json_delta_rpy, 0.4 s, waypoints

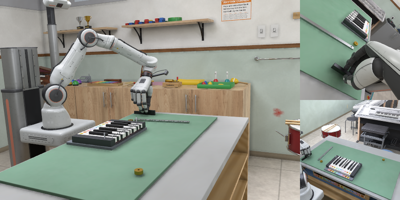R 443 325 43, 1 0 -100, -1 -100 0, 11, tips 22 48 177, 34 81 178, 9 79 179, -14 57 94, -30 55 84. Base. Camera 1200 -1173 387, -43 89 -17, 90 43 -4

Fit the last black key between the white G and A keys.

{"arm": {"position": {"x": -0.1, "y": 0.0, "z": 0.1}, "grip": 0.00, "thumb": {"thumb_x": 0.0, "thumb_y": 9.1, "thumb_z": -2.7}, "index": {"index_x": -0.7, "index_y": -5.8, "index_z": -1.5}, "middle": {"middle_x": -1.0, "middle_y": -7.2, "middle_z": -3.0}, "ring": {"ring_x": 0.0, "ring_y": 1.0, "ring_z": -2.0}, "little": {"little_x": 0.0, "little_y": 1.0, "little_z": -2.0}}}
